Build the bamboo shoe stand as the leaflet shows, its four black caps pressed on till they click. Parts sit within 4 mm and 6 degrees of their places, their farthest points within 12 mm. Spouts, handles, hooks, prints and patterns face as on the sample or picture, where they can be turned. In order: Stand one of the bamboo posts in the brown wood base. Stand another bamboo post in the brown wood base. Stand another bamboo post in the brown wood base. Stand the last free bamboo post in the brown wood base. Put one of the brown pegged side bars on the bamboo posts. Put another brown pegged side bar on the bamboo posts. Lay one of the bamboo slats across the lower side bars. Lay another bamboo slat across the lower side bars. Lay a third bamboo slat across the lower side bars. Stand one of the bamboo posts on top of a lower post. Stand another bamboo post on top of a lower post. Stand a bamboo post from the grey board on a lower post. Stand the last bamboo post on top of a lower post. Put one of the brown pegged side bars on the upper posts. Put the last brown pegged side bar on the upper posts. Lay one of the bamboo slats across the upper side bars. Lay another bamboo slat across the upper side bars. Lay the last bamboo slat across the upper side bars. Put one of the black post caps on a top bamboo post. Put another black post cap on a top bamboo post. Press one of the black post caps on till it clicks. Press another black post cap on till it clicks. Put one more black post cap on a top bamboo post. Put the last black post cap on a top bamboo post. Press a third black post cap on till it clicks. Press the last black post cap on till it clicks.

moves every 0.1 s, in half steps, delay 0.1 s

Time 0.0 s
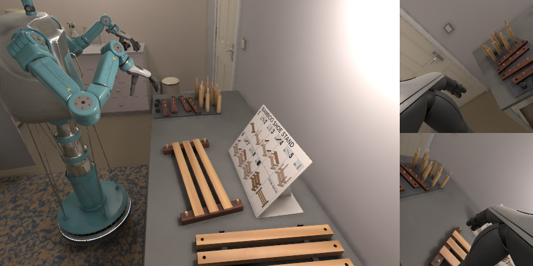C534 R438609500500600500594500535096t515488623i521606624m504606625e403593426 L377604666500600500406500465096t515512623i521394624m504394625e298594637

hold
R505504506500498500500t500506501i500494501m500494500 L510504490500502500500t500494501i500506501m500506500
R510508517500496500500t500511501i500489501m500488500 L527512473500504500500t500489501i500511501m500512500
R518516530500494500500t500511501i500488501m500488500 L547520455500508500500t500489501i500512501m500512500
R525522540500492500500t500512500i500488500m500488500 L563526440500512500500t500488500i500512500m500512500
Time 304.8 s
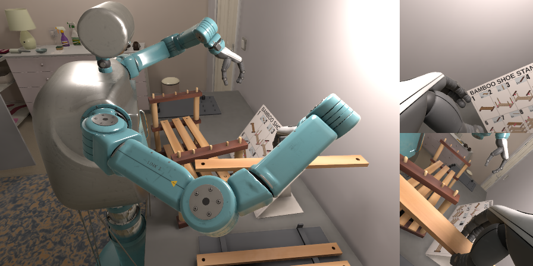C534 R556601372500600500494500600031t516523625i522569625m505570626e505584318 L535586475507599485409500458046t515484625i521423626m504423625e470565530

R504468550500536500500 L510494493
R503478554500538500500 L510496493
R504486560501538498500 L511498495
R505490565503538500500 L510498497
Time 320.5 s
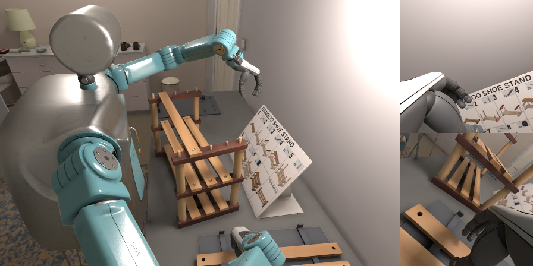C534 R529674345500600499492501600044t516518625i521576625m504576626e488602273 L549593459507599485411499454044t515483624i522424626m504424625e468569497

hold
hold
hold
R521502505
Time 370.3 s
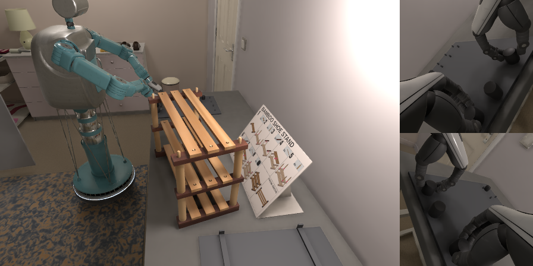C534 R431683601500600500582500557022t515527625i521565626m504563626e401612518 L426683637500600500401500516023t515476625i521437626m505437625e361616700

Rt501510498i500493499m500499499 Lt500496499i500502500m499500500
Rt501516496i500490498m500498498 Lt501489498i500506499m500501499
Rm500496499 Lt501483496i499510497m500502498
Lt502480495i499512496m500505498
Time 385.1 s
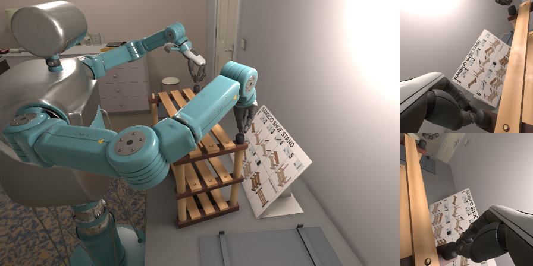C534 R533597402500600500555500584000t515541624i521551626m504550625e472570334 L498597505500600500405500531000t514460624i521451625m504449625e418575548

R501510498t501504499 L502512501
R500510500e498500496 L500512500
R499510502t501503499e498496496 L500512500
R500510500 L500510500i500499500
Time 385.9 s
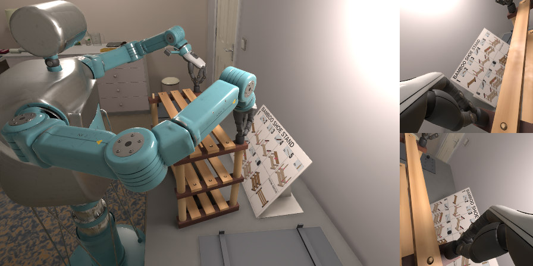C534 R533599402501600501555499583000t515541624i521551626m504550625e471570333 L498599505501600500405501531000t514460624i521452625m504450625e417577548

R501530498t501508498i499494498 L502530501
R504534498 L503534502t502490498i499503499
R504538498 L503538502t502490498
R506542499t501505499i500495498m501500500 L503544502
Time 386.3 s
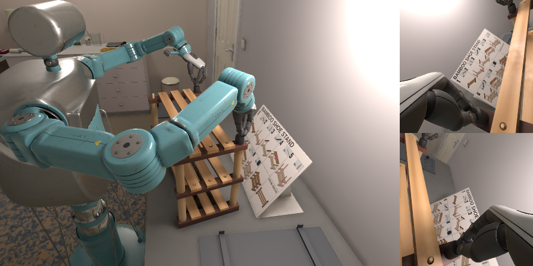C534 R533599402502600502555498583000t514542624i521551626m504549625e471571333 L498600505502600499405502531000t514459624i521451625m504450624e417577548

R506546499i500496498 L505546504t502493498i500503499m500501500
R506550499 Lm500501500
R507552500
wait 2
R508548499 L505544504
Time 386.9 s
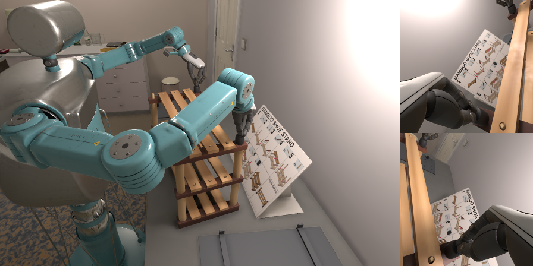C534 R533599402502600502555497583000t514543624i521551626m505550625e471571333 L497600505503600499405503531000t514459624i521451625m504450625e417577549

R510544500 L505540504
R510542500 L505538504
R510540500 L505536504
R508538499
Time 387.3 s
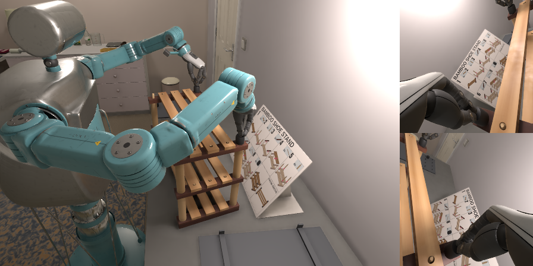C534 R533599402502600501555498583000t514543624i521551626m505550625e472571333 L497600505502600499405503531000t514459624i522451625m504450625e417577549

hold
hold
R506526499 L503524502
R503514500 L502512501e496492502
R503506500 L501506498t501494498i499502499
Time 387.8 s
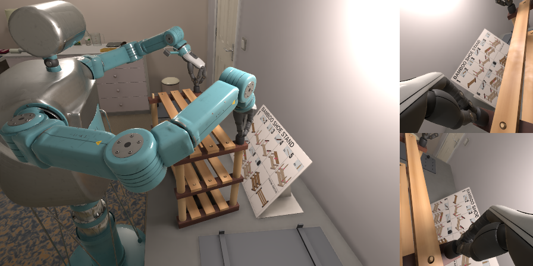C534 R533599402501600501555499583000t514543624i521550626m505550625e472571333 L497600505501600499405502531000t514459625i522451625m504450625e417577549

R500498500 L500500500
R496478502 L500484500
R487456508t501505498 L503468500500498500500t502493498i500503499
R456458523500504500500 L509460494500494500500t502492498
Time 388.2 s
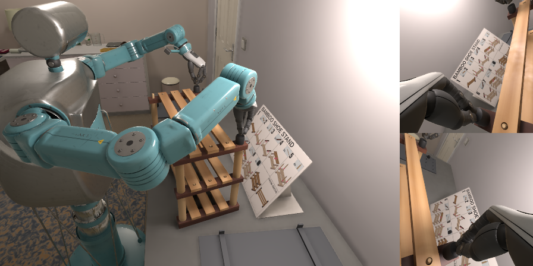C534 R533596402500600500555500583000t514542625i521550625m505550625e472570333 L498597505500600500405500531000t514459625i521451625m504450625e417575548

R426474538500508500500 L520464490500488500500
R411490544500512500500t502506498e486482478 L533478485501480498500t502494498i499502499
R406500548500512500500i500498499e489478485 L540498482500474500500i499501499
R404506551500512503500t502504499i500499500 L544516480500472500500
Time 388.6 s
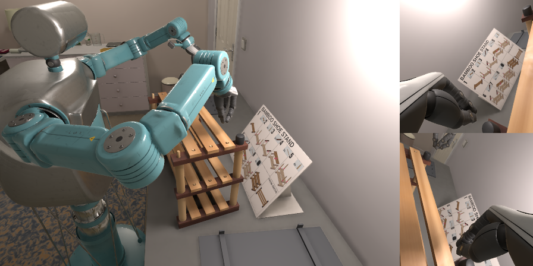C534 R517591410501600500560500580000t514541624i521549625m505550625e470565331 L503591502500600500402500520000t514459625i521451625m504450625e422572545

R404506551500510503500t501504499 L544532480500470500500t502495498
R405504550502510501500t501503499i500500499 L544550480500470500500
R404504551502512501500 L544562480501472498500t501495498i501500499
R404504551499512502500 L544570480501472498500
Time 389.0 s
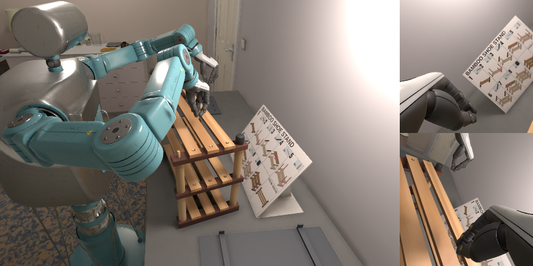C534 R496592421501600500567499575000t514541624i521550626m505550625e469562331 L512599498500600500400500498000t514460624i521452625m504450625e430572539

R404504551499512502500 L543572482501472498500
R405504550502512501500e508464553 L543570482500472500500e534520463
R403504548502510501500t501503499i500501500e506460564 L542568479500472500500e535518459
R406504548499510502500e504458572 L540564479501474498500t501495499
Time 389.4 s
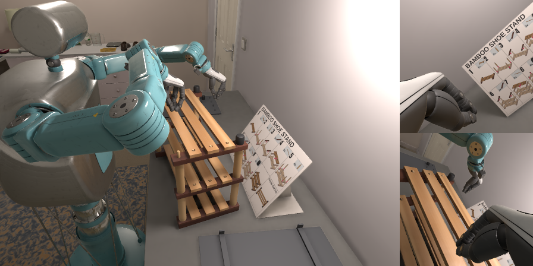C534 R475592432500600500573500569000t514540625i521549625m505550625e471555341 L522613494500600500403499477000t514460624i521452625m504450624e438577532

R412506547499510502500i501501500 L536558484501478498500i500499500
R429504537502510501500 L528544488500484500500
R450502525502506501500 L519530491500488500500t501496498
R473500513t500503499 L509516494i500498500m500500501
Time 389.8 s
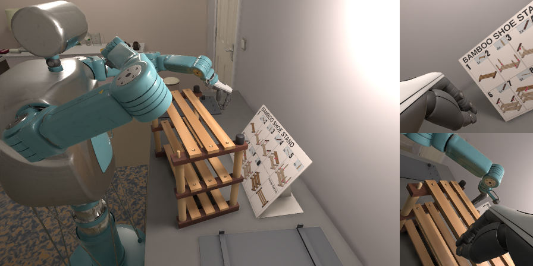C534 R458593440500600500577500563000t514540624i522549625m505550625e471547357 L528624491499600500407499463000t514460625i521452625m504450624e444582523

L504506498501498498500
Ri500502500 Li500499500m499500500
Lm500500499
hold
hold
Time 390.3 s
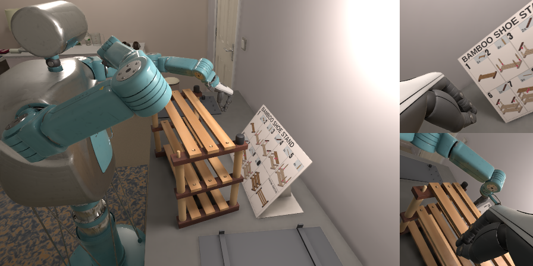C534 R456593441500600500578500563000t514540624i522549625m505550625e471546360 L529626490500600501408500461000t514460624i521452625m504450624e445583521

R500502500 Li501498500 B500501500
B500504499
B499509499
L499502502 B498515498
Rt500502499 Lt500496499i500498500 B498521497
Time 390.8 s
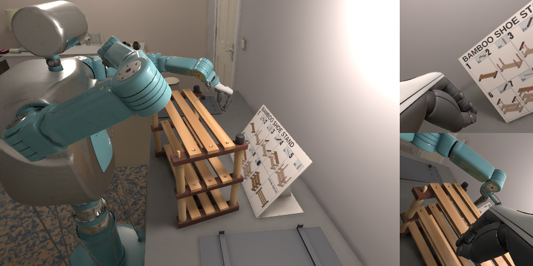C534 R456593443500600500578500563000t514540624i522549625m505550625e470546362 L529626492500600501408500461000t514460624i522452625m504450624e445583523

Li500498500 B498526496
B497531495
Rt500503499 B496536494
Rt500504499 B496541493
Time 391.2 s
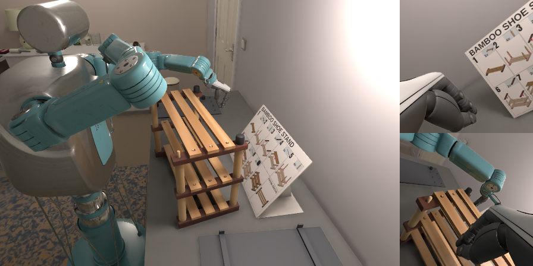C534 R453593453500600500578500562000t514540624i522549625m505549625e467546371 L527626501500600501407500463000t513460624i522452625m504450624e443583533

B496546493
B495550493
Rt500503499 B495554492
B495558491
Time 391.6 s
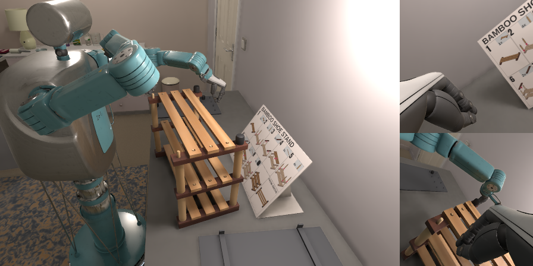C534 R448593470500600500580500560000t514540624i522549625m505549625e460546389 L523626517500600501407500464000t513460624i522452625m504450624e440583551

B494561490
B494563490
B494566490
Lt501497499 B494568490
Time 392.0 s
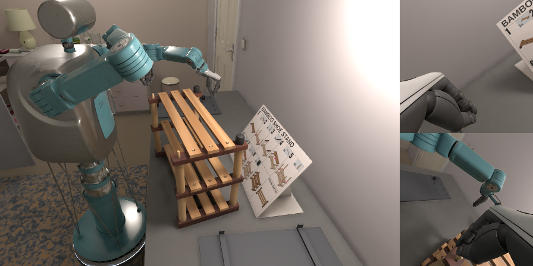C534 R442593495500600500581500558000t514540624i522549625m505549625e452546412 L518626539500600501405500467000t513460624i522452625m504450624e437583575

B493570489
B493571489
B493571489
B494572489
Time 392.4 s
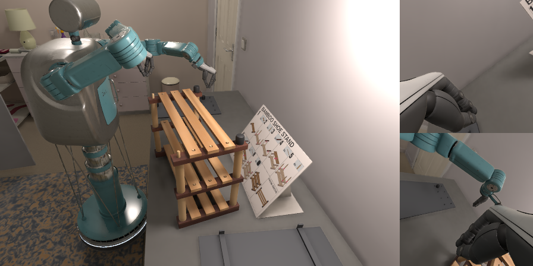C534 R436593523500600500583500555000t514540624i522549625m505549625e443546440 L514626564500600501404500470000t514460624i522452625m504450624e433583603

B494572489
B494571489
Ri501502500 B493569489
Ri501502500 B493568489
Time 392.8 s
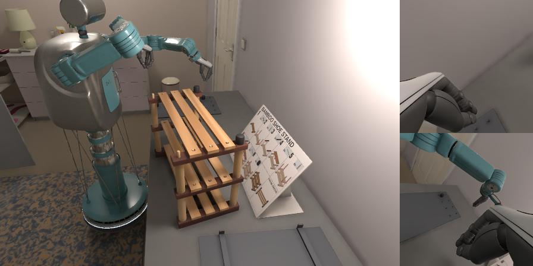C534 R431593552500600500585500552000t514540624i522549625m505549625e435546469 L511626591500600500404500474000t514460624i522452625m504450624e431583632

B494566490
Ri500502500 B494564490
Ri500502500 B494561491
Ri500502500 B495558491
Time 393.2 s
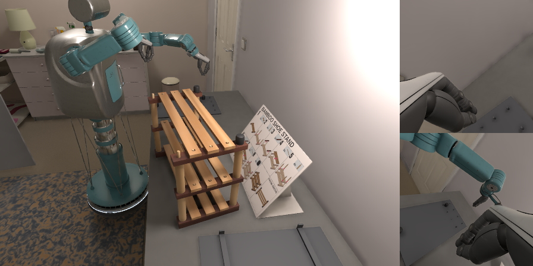C534 R427593582500600500587500549000t514540624i522549625m505549625e428546502 L508626618500600500403500477000t514460624i522452625m504450624e430583666

B495554492
B495551492
B496546493
B496542493
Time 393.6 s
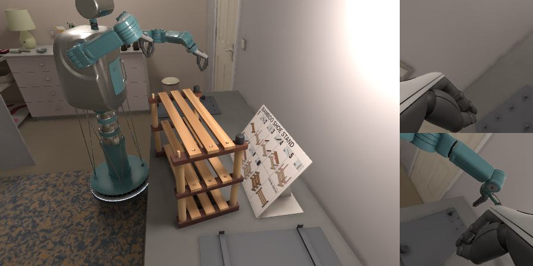C534 R425593601500600500588500547000t514540624i522549625m505549625e424546518 L506626635500600500402500479000t514460624i522452625m504450624e430583682

B496537494
B497532495
Li501498500 B498526496
B498521497
